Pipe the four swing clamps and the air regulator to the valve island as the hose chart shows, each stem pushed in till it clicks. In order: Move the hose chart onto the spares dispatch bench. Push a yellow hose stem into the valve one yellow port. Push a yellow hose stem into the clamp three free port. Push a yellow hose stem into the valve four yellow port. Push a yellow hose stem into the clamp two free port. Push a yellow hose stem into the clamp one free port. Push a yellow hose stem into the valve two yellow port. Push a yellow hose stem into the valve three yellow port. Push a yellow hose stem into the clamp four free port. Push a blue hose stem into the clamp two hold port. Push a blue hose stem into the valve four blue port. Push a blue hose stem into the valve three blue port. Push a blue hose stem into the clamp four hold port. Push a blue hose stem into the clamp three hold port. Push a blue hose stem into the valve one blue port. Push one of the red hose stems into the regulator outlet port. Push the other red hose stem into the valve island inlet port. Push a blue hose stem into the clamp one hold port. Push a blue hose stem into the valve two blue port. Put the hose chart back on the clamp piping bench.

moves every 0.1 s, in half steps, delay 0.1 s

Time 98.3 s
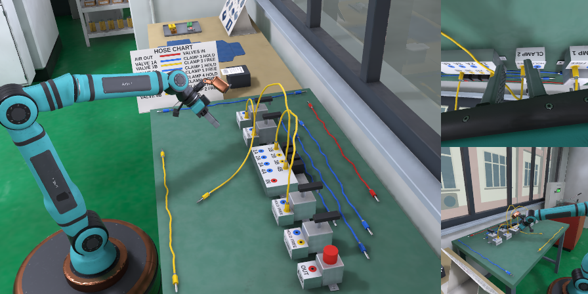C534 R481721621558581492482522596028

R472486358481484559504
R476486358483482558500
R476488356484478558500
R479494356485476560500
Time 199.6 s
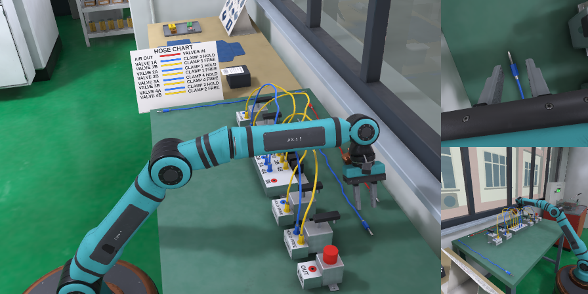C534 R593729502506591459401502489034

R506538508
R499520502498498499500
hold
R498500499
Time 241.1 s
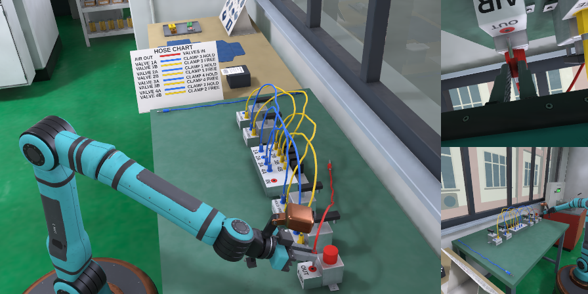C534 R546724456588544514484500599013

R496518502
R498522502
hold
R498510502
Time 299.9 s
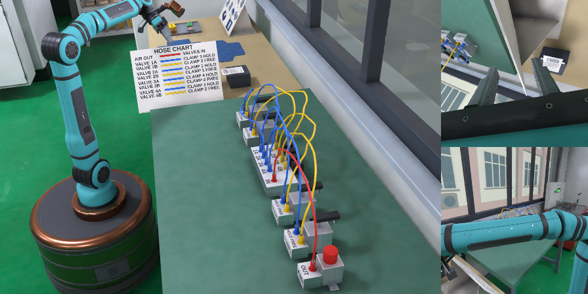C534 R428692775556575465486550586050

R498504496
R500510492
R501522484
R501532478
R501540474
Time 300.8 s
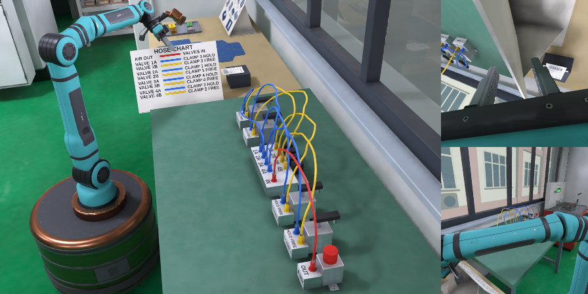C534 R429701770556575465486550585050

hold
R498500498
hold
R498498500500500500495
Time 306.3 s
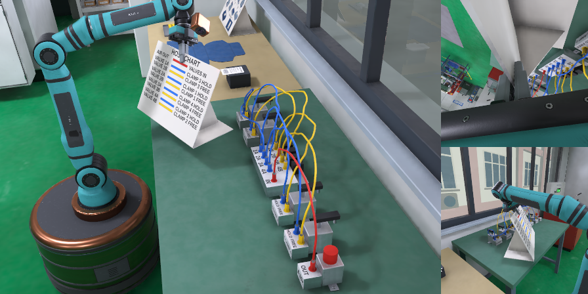C534 R454667651495575435570549552003

R565492358498530499500
R564496357498528499500
R563500358497528501500
R562504359498528501500
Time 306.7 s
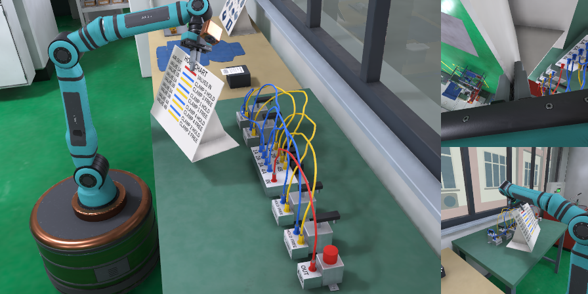C534 R466667625483576437579549537003

R564510359498528501500
R563518359498526500500
R558530363498524502500
R554542371498524502500
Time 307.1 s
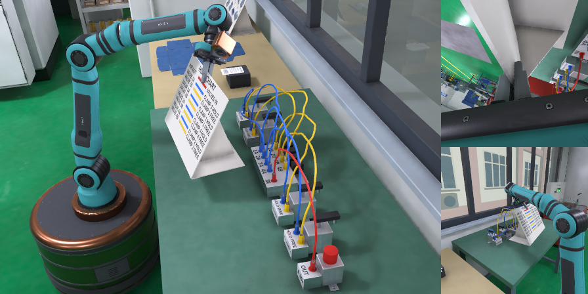C534 R476669604474575440583549525003

R548558387498520502500
R539568407500516502500
R526570434500510500500
R515566460500506500500
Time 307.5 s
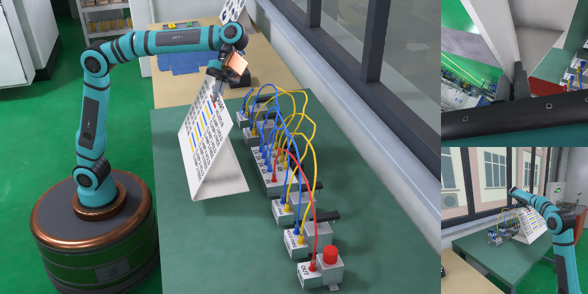C534 R484679586467575443585550516003

R507552480
R504536494
R500520498
hold
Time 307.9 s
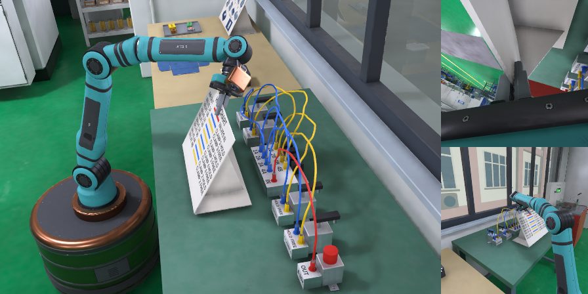C534 R485688582466575444586549514003

hold
hold
R498496502498500502500
hold
R498498502
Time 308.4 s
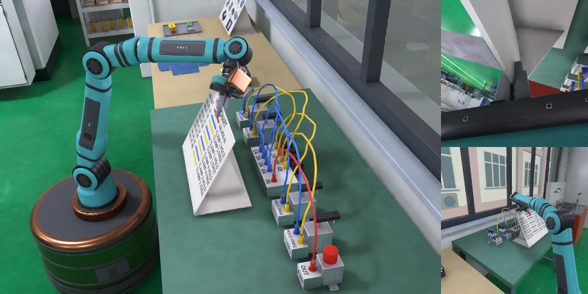C534 R485689582466575444586550514003

R498504502
R498508500
R498510500
R498510500
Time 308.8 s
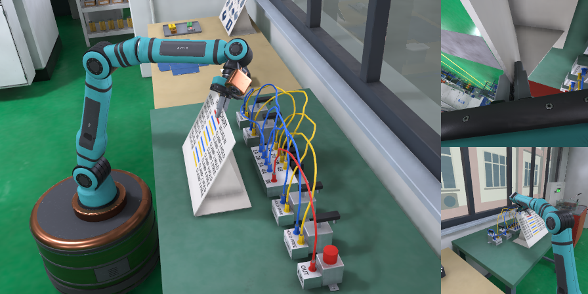C534 R485690582465575443586550514003

R498510500
R498496500
hold
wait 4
R498498500500500500540
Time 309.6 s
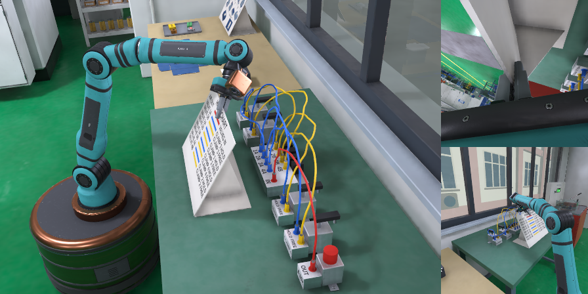C534 R485690582465575443585550514003

R498498500500500500540
R498498500500500500537
hold
hold
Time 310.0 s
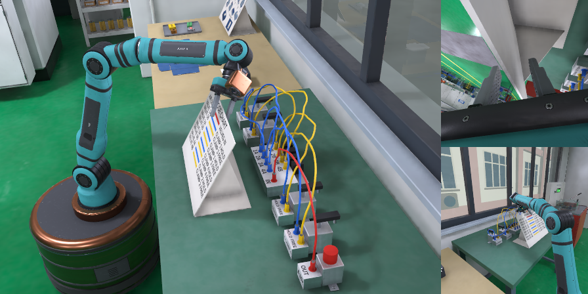C534 R485690582465575444585550514050

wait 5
R498498502
hold
hold
hold
R504484502
R512468503
R514444503500500498500
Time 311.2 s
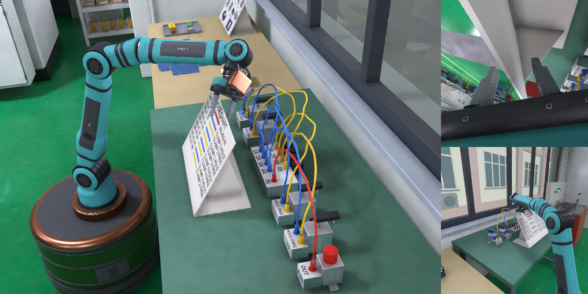C534 R486690582465575443585550514050

R506426502502500494500
R476418497501502488500
R444420493503502484500
R407434487503500484500
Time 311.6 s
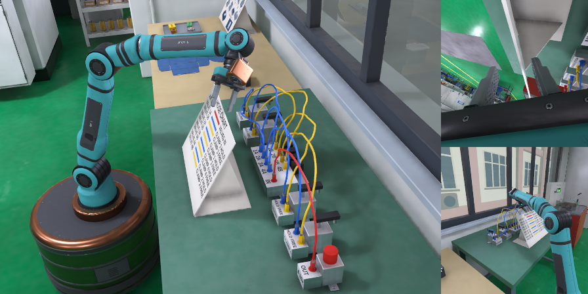C534 R486678582468577444587546514050

R381450482501500488500
R367466480500500496500
R363476479498500504500
R373484481498500512500
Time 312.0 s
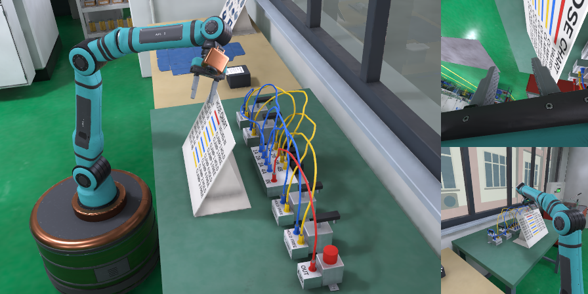C534 R469670580473579445590541514050

R387486485497500516500
R413490490497500514500
R440492493499500512500
R466494496
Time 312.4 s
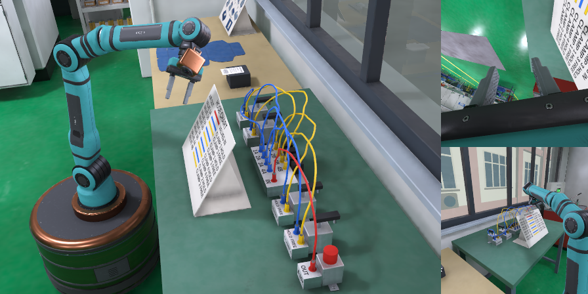C534 R450668577467576444587547514050

hold
hold
hold
R498498502
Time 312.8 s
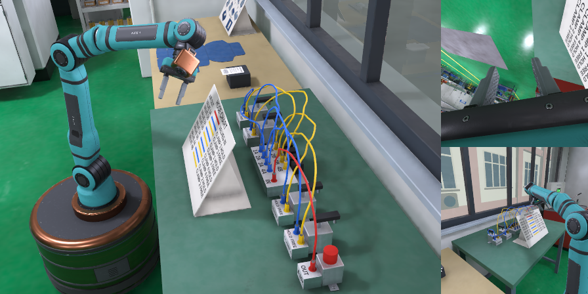C534 R446668576465575444585550514050

hold
hold
hold
hold
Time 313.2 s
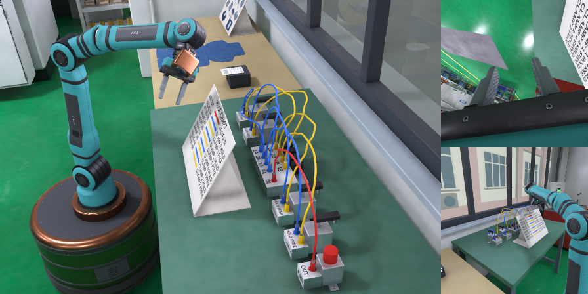C534 R446668576465575444585550514050

hold
hold
hold
hold
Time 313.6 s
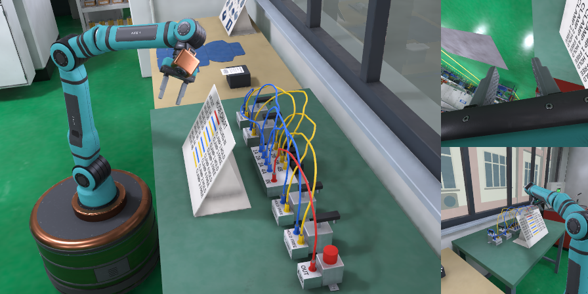C534 R446668576465575444585550514050

done
